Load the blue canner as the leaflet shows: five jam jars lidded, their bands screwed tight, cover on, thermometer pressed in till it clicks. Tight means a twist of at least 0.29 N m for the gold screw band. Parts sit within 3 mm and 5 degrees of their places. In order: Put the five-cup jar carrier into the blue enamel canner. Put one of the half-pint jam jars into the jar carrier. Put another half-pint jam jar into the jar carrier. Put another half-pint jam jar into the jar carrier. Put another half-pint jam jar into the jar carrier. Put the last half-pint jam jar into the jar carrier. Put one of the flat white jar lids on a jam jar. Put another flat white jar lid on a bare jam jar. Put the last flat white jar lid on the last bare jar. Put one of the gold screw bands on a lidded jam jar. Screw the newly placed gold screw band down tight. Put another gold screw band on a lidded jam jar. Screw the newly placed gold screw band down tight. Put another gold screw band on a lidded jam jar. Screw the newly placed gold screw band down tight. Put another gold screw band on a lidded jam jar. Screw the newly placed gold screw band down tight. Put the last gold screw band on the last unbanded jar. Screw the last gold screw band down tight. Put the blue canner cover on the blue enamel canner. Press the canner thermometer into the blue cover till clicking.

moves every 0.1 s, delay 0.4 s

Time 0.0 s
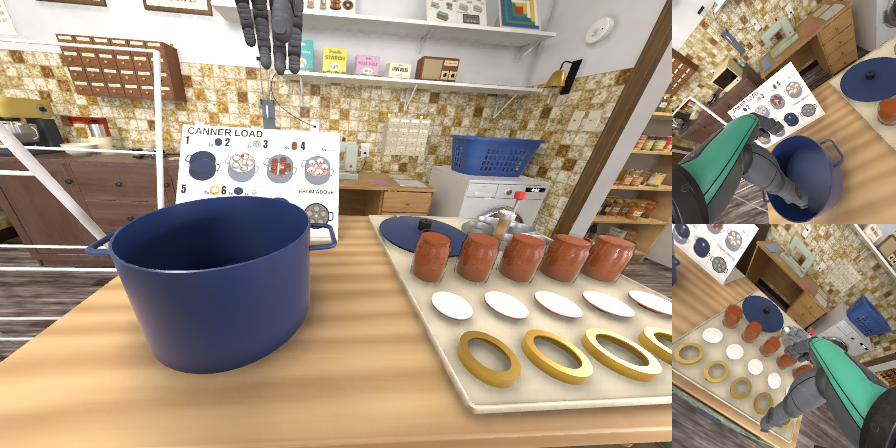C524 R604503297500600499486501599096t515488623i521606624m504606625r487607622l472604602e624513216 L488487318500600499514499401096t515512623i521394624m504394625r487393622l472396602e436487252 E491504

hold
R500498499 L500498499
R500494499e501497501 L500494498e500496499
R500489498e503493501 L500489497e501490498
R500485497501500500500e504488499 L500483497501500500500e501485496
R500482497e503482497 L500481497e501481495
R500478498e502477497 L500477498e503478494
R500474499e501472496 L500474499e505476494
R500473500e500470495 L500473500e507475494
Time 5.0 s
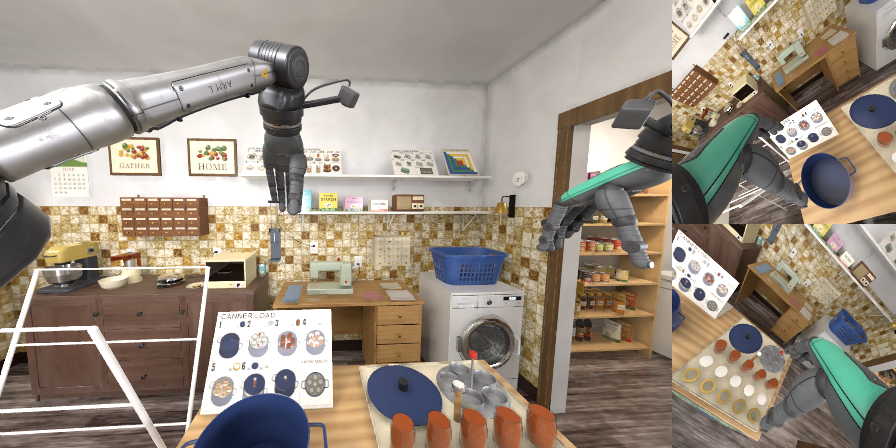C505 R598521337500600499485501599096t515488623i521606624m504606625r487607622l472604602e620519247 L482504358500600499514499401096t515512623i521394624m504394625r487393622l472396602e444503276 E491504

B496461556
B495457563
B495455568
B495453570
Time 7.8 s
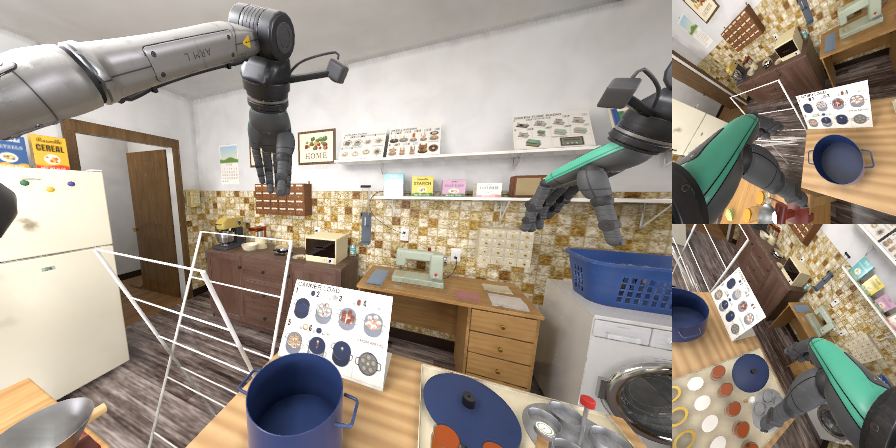C511 R591518343500600499478501598096t515488623i521606624m504606625r487607622l472604602e618517254 L474502356500600499521500402096t515512623i521394624m504394625r487393622l472396602e441501272 E488510

hold
hold
hold
hold
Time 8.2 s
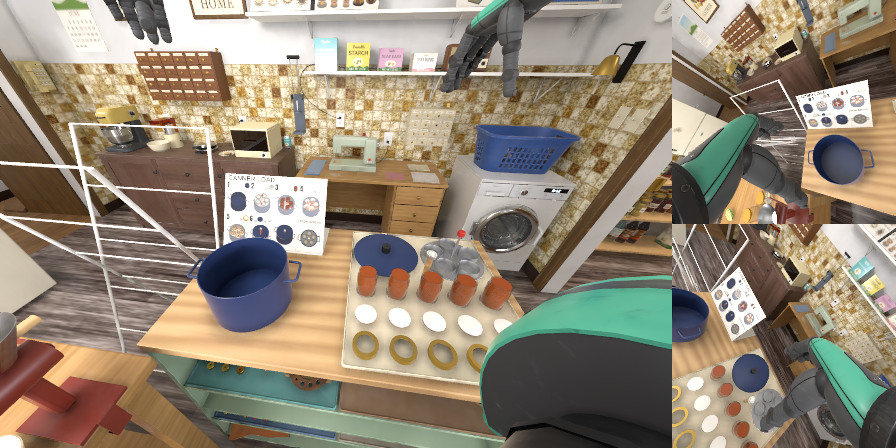C535 R560508362500600499455501589096t515488623i521606624m504606625r487607622l472604602e608507282 L443492345500600499544500410096t515512623i521394624m504394625r487393622l472396602e432491256 E474534

hold
hold
hold
Rr500498500
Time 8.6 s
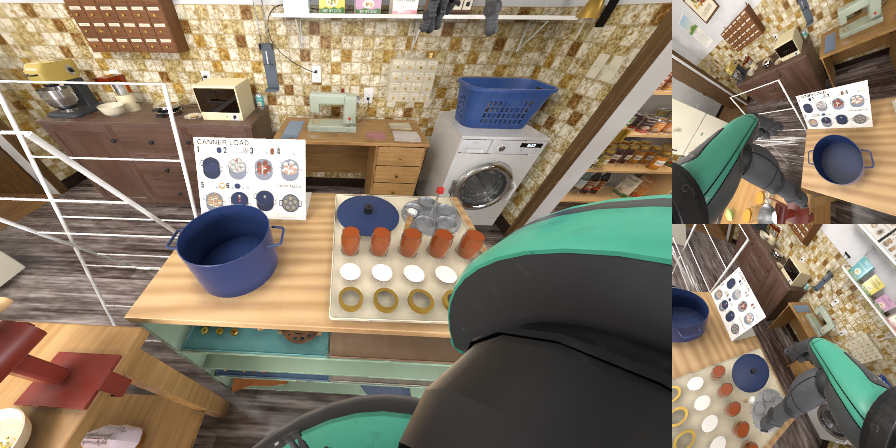C543 R548505367500600499447501585096t515488623i521606624m504606625r487607622l472604602e603504292 L433489341500600499552499415096t515512623i521394624m504394625r487393622l472396602e430488251 E469542

Ri501500500m501500500r500475500l501490505
Ri502500500m502500500r501445484l504460505
Rr502440459l507438484
Ri502500500r503461446l506447457
Rr502486464l503474456
Rl500497472
Rr500500498l500500493
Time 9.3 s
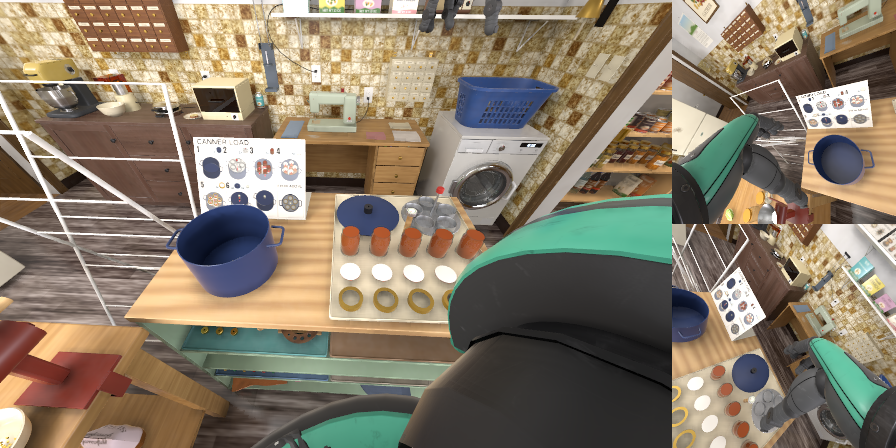C543 R548505367500600499447501585096t515488623i522605624m505606625r488565615l474578610e603504292 L433489341500600499552500415096t515512623i521394624m504394625r487393622l472396602e430488251 E468542

Rr500500496l500501496 L500500500
L502501501500500499500
Rr500500498l501500498 L505503504501501496500
Rr500500499l501500499 L511506507502502491500
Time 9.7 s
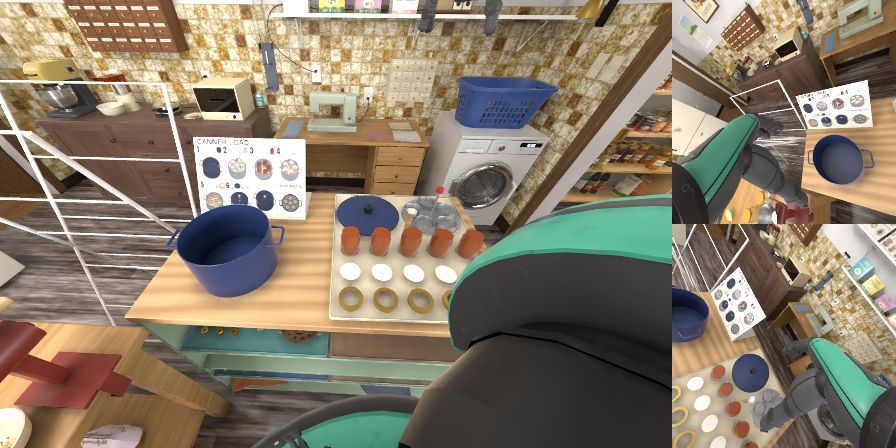C543 R548505367500600499447501585096t515488623i524605624m506606625r490540570l478539562e603504292 L433489341500600499552500415096t515512623i521394624m504394625r487393622l472396602e430488251 E468542

L516509510504503486500
L522511513504504482500
L527510514505504476500
L534509515505504471500e487513505
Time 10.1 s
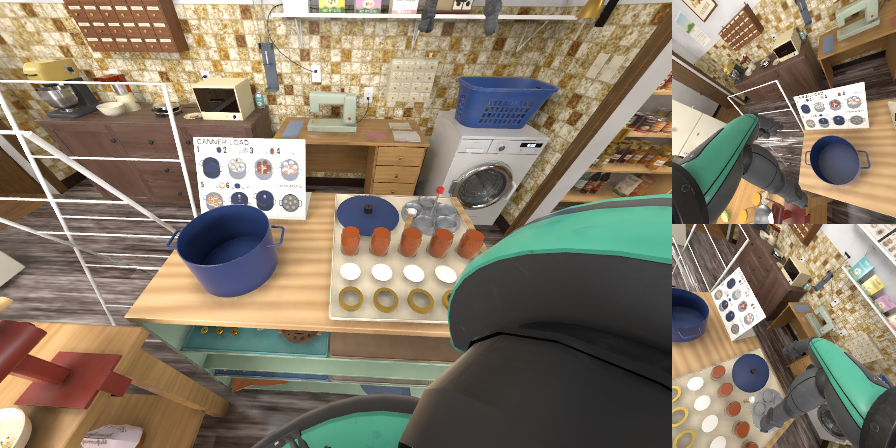C543 R548505367500600499447501585096t515488623i524605624m506606625r490540567l479539560e603504292 L434490342504600500551498414096t515512623i521394624m504394625r487393622l472396602e430488251 E468542

L538505513504503465500e484516504
L541499511502502459500e483520506
L541492508500501452500e480525506
L539485506497500447500e478530506
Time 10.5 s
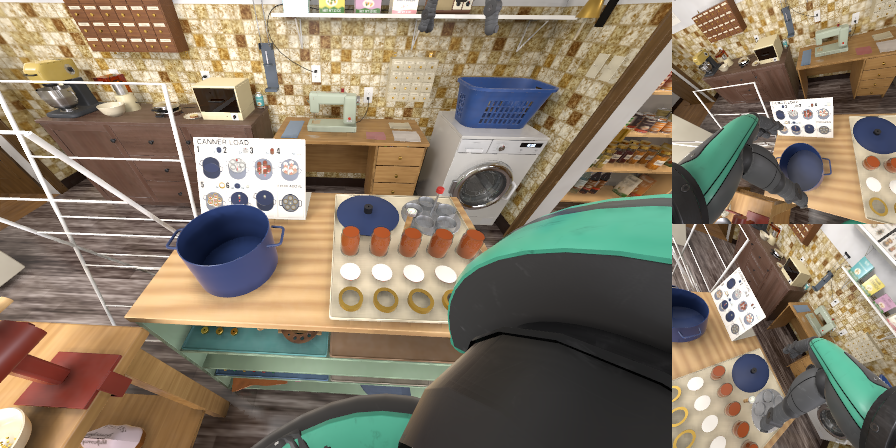C543 R548505367500600499447501585096t515488623i524605624m506606625r490540566l479539560e603504292 L445494347532595505545490411096t515512623i521394624m504394625r487393622l472396602e426492253 E468542

L531480503493500443500e477536506
L521476501488500441500e478539505
L509479500483500441500
L499485501479501443500
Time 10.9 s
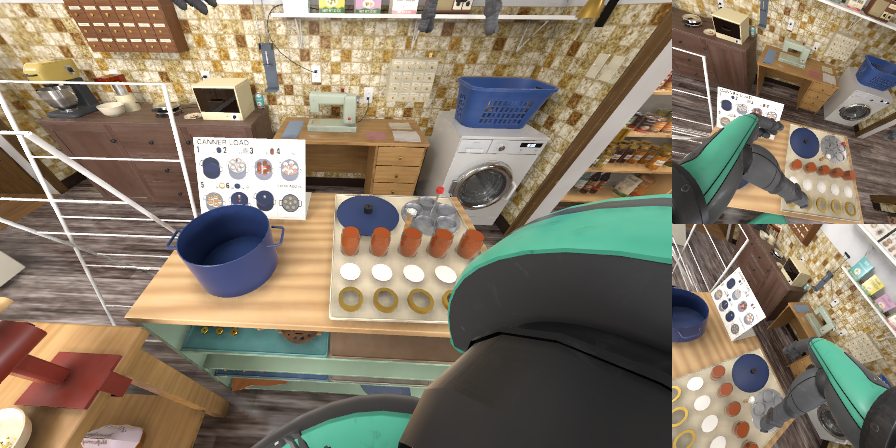C543 R548505367500600499447501585096t515488623i524605624m506606625r490540566l479539560e603504292 L464491351579561506530468410096t515512623i521394624m504394625r487393622l472396602e420500255 E468542

L491494503475502445500
L485504505473504448500
L481513506471506449500
L476521507469507450500
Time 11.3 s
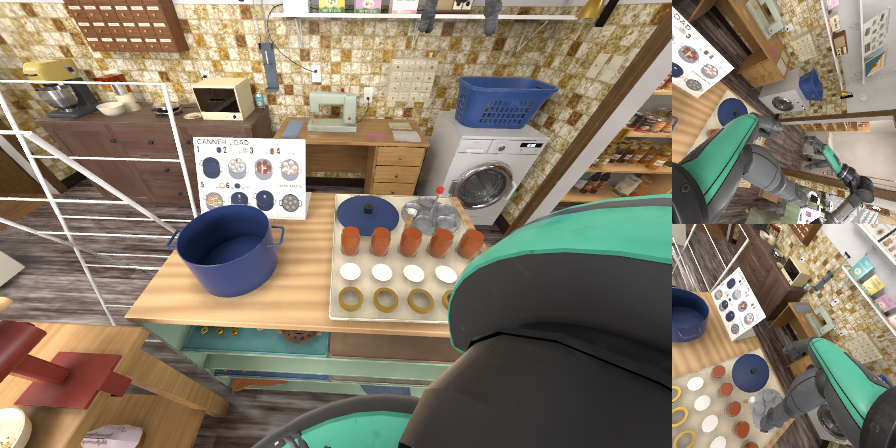C543 R548505367500600499447501585096t515488623i524605624m506606625r490540566l479539560e603504292 L473480352599486503494441419096t515512623i521394624m504394625r487393622l472396602e411515258 E468542

L471527507468508450500
L466533506467510450500e501561487
L462540505466511449500e504562483
L460548504466512448500
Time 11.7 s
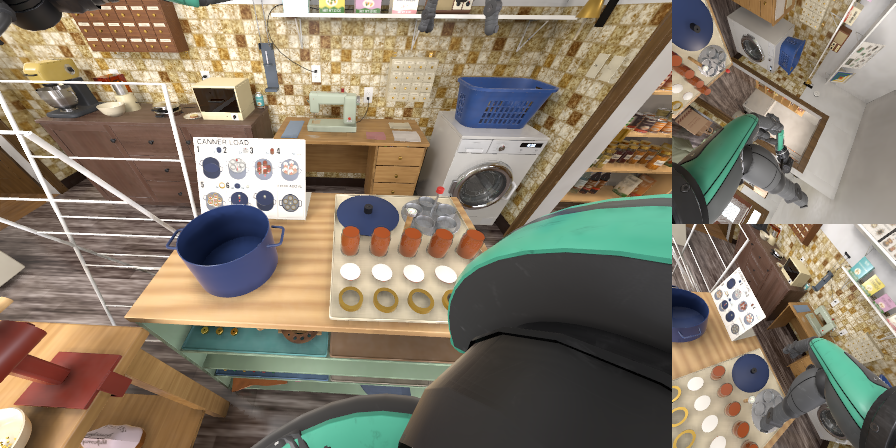C543 R548505367500600499447501585096t515488623i524605624m506606625r490540566l479539560e603504292 L465480354566426517443437447096t515512623i521394624m504394625r487393622l472396602e406536258 E468542

L461555501467512448500
L462560498468513447500
L464565494469513447500
L468569489470513447500
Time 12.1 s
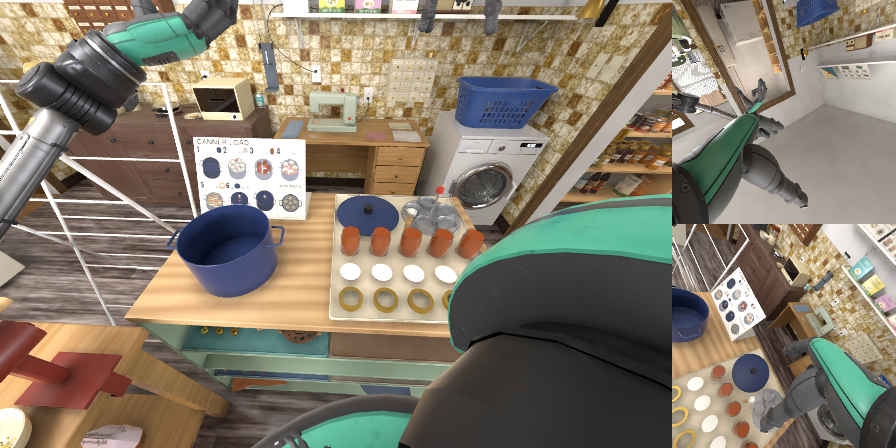C543 R548505367500600499447501585096t515488623i524605624m506606625r490540566l479539560e603504292 L449493358511415552405475480096t515512623i521394624m504394625r487393622l472396602e406559253 E468542

L473572484471512448500
L478573479473512448500
L482572474474511449500
L488569470475510450500e522529454
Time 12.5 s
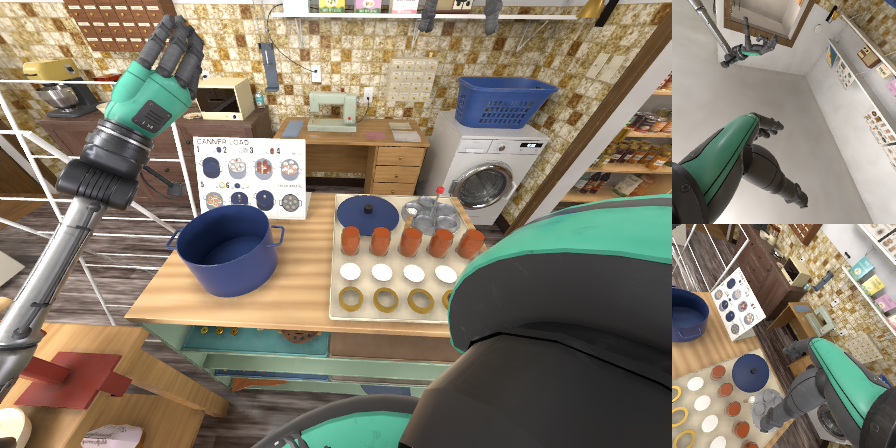C543 R548505367500600499447501585096t515488623i524605624m506606625r490540566l479539560e603504292 L434516359476449582406534494096t515512623i521394624m504394625r487393622l472396602e409581241 E468542

L493566467477508451500e521523453
L498561463478506453500e521519453
L502556461479506455500e520514454
L507550459480505458500e520510456
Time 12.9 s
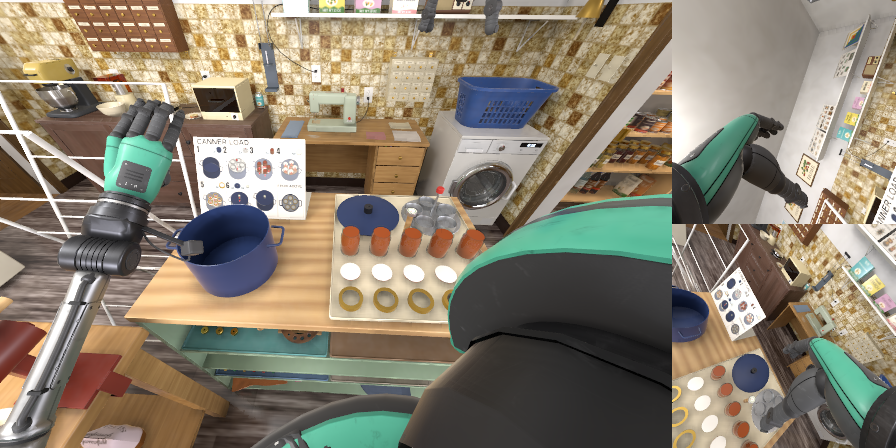C543 R548505367500600499447501585096t515488623i524605624m506606625r490540566l479539560e603504292 L424551350477512597457588479096t515512623i521394624m504394625r487393622l472396602e416597224 E468542

L511544459481504460500e518505457
L513539459481503463500
L515533461483503466500
L516527463484502469500
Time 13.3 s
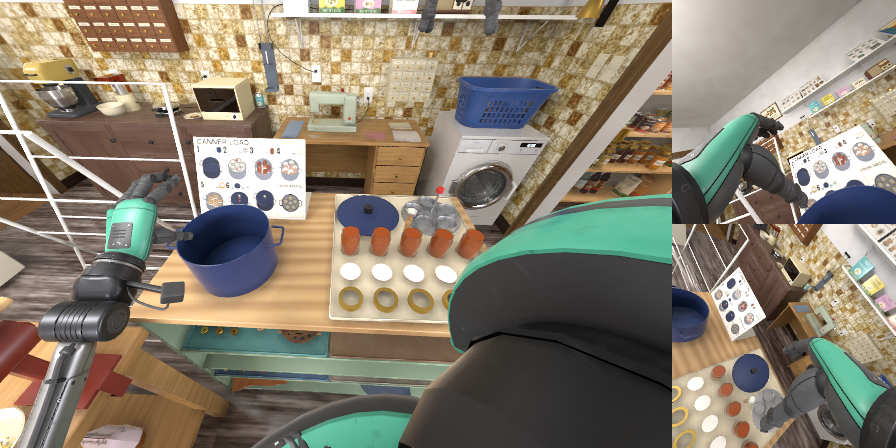C543 R548505367500600499447501585096t515488623i524605624m506606625r490540566l479539560e603504292 L424577334507547588514587452096t515512623i521394624m504394625r487393622l472396602e424605204 E468542

L517522465485502472500e512496469
L517518467486502475500e509494471
L516515470487501478500e507493475
L514511474489501481500
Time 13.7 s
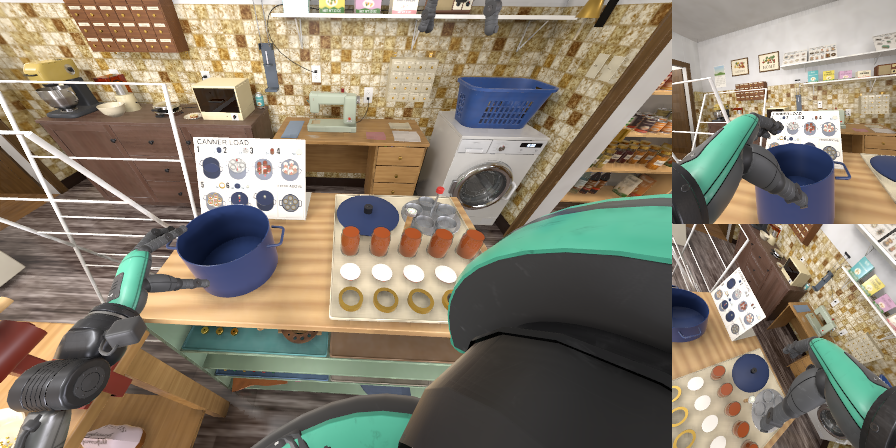C543 R548505367500600499447501585096t515488623i524605624m506606625r490540566l479539560e603504293 L431592317538556574549555433096t515512623i521394624m504394625r487393622l472396602e431606188 E468542

L513508478490501484500
L511506482492501487500
L509504486494501490500
L506503490495501493500
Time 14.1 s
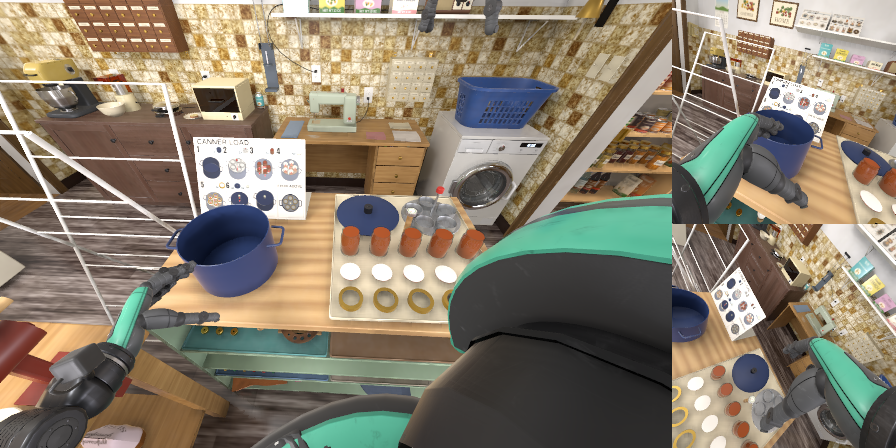C543 R548505367500600499447501585096t515488623i524605624m506606625r490540566l479539560e603504292 L437599305556553564561526425096t515512623i521394624m504394625r487393622l472396602e436604175 E468542

L504502494497500496500
L502501497499500498500
hold
hold
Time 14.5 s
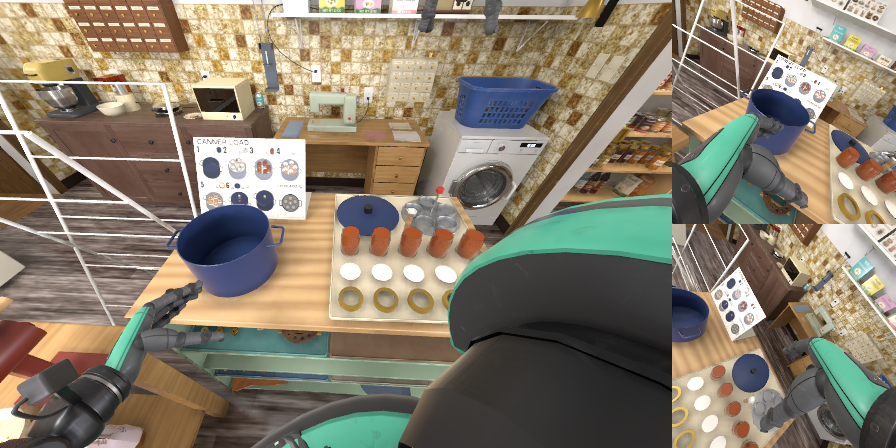C543 R548505367500600499447501585096t515488623i524605624m506606625r490540566l479539560e603504292 L442601297566548557563505423096t515512623i521394624m504394625r487393622l472396602e438602169 E468542

hold
R504507504500498500500t500504501i500493501m500496500 L499502500t500496501i500504501m500504500r500505500l500503502
R508516509501495499500t500510501i500487501m500490500 L499504500m500505500
R514528516501492499500t500511501i500486501m500488500 L500507500i500505501m500505500r500505500l500503502
R519537521501490499500t500512500i500489500m500488500 L500508501t500494501i500503501m500501500r500503500l500503501
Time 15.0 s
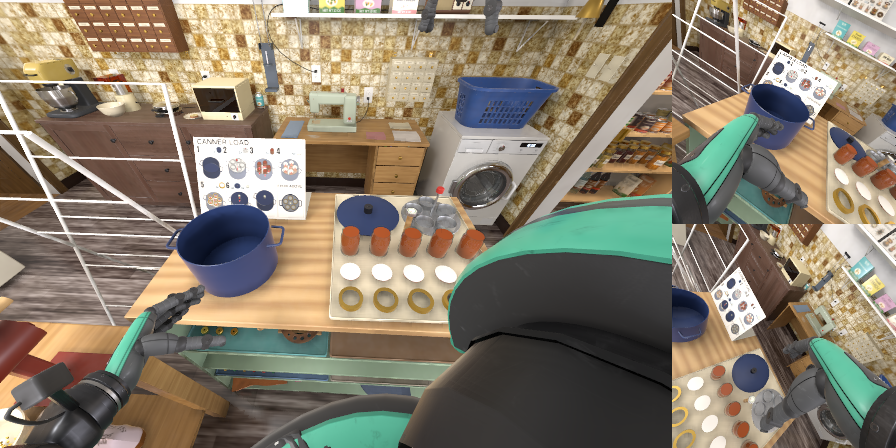C543 R548505367500600499447501585096t515488623i524605624m506606625r490540566l479539560e603504292 L444602295568547556563500423096t515512623i521394624m504394625r487393622l472396602e439601168 E468542

R524547526502489499500t500512500i500489500m500488500 L500510501t500485502i500507501m500502500l500502501
R527552528502490499500t500513500i500489500m500488500 L500510500t500496501i500501500m500501500
R527554529502492498500t500514500i500489500m500488500 L500510500t500503499m500502500
R527553529502495498500t500512500i500495500m501488500 L500508500
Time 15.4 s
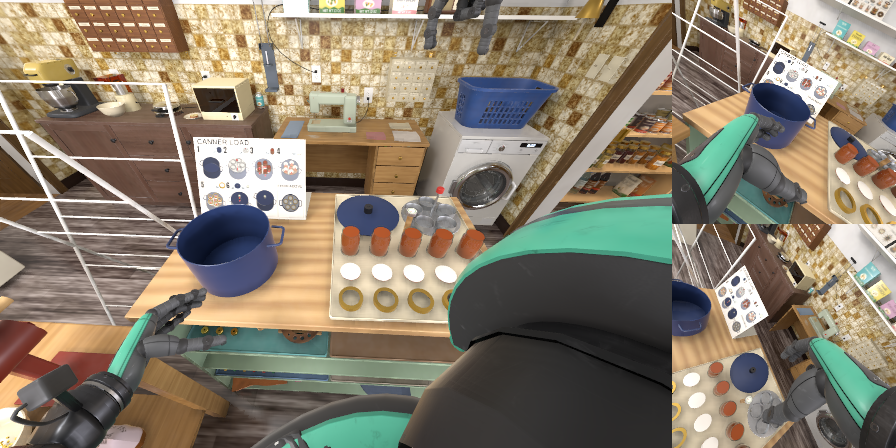C543 R552513372501600500441501580081t515498624i524592626m506596625r490540566l479539560e605509295 L443604295568547556563500423094t515508624i521399625m504399625r488399622l472399604e439601168 E468542

R526553529503498498500t500503500i500495500m501495500 L500505500
R527554529503501498500t500502500i500497500m500495500e489548511 L499504500
R528555529502504498500t500499500i500499500m500499500
R528553528502506498500t500511499i499495499m500494499r500501499l500500499
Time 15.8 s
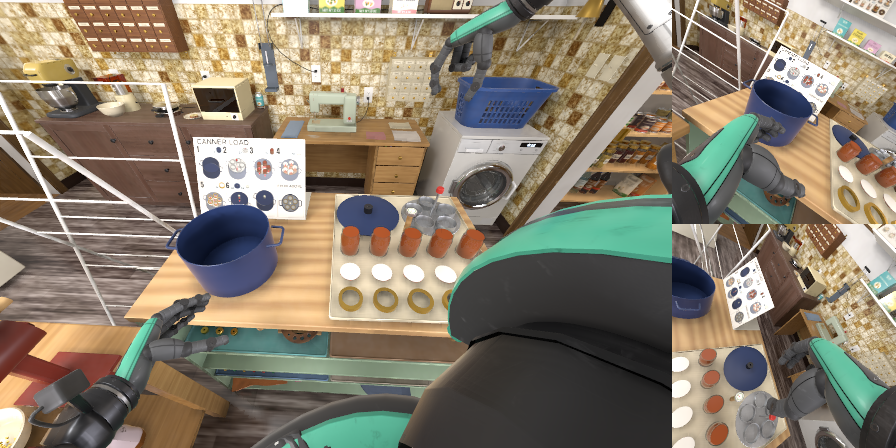C543 R561531382502600503431499573055t515511624i524580626m506583625r490540566l479539560e606529300 L443607295568547556563500423086t515502625i521402626m504400625r488400622l472400605e438600167 E468542

R528552528503508498500t500501500i500499500m500499500r500501500l499500500
R528553529503511498500t500507499i500496499m500496499l500500499
R528554530503513498500t500497500i500501500m500502500l500500501
R528553530503514498500i500501500 L500500500
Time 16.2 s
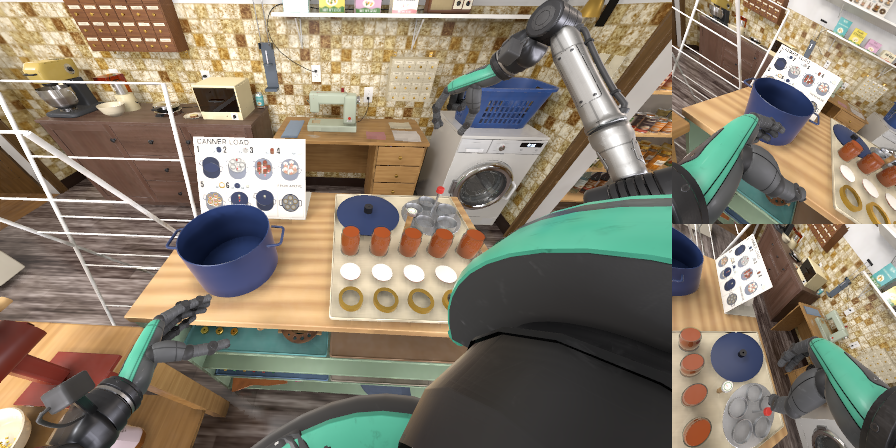C543 R574556395504600507432498573044t515517624i524575626m506575625r490540566l479539560e602548305 L443609295568547556563500423090t515506624i521401626m504400625r488400622l472400605e439600166 E468542

R527553529503514497500
R526552528503513497500r500499500
R523548525502511498500
R518541520502509499500
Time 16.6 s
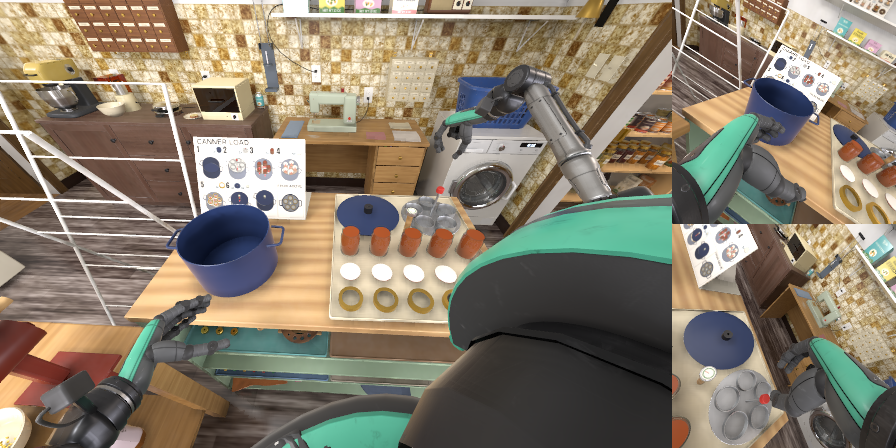C543 R583575405506599509442497581035t515522624i524572625m506572625r490541566l479539559e600557306 L443609295568547556563500423090t515506624i521401626m504400625r488400622l472400605e438600167 E468542

R512531512502507499500
R507521506
R504510502501502499500
hold
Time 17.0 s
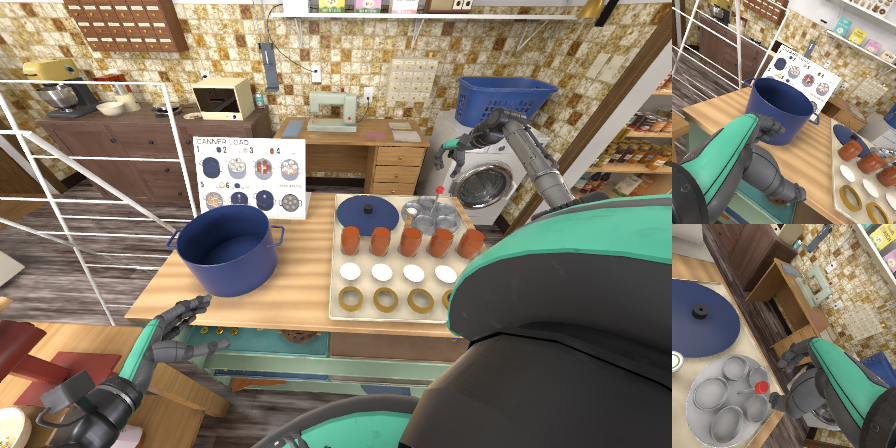C543 R594596416511599509456496590040t515519624i524574625m507575625r490540566l479539560e594561309 L443609295568547556563500423090t515506624i521401626m504400625r488400622l472400605e439600166 E468542

hold
hold
hold
hold
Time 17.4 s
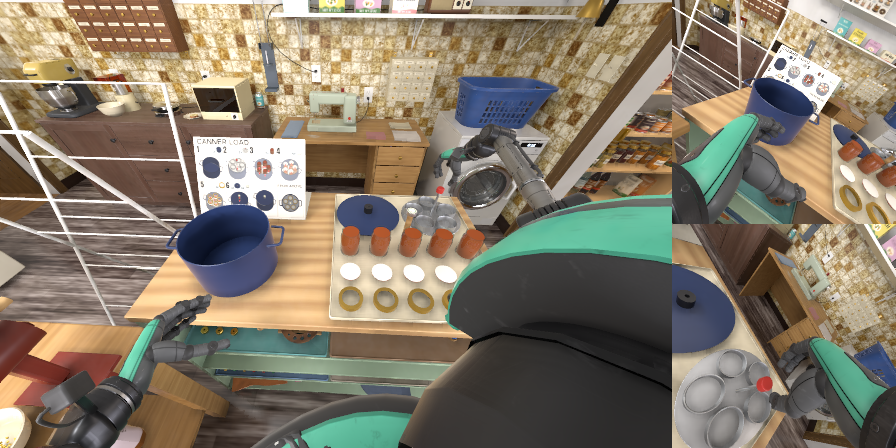C543 R597606420512599510462495592040t515519624i524574625m507575625r490540566l479539560e590564311 L443609295568547556563500423090t515506624i521401626m504400625r488400622l472400605e439600166 E468542

hold
hold
R501499500
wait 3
R500506501
R500514502
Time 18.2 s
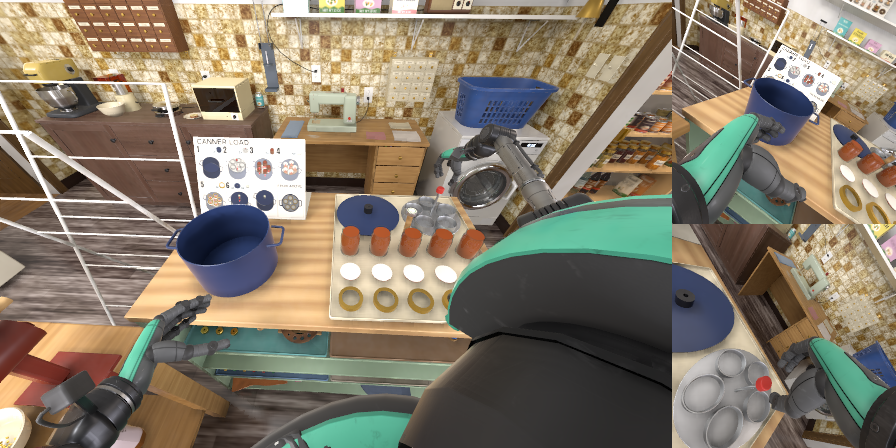C543 R597606420513599510462495592040t515519624i524574625m507575625r490540566l479539560e591564311 L443609295568547556563500423090t515506624i521401626m504400625r488400622l472400605e439600167 E468542

R500520502
R500522501
R500523500
R500522500
R499519500
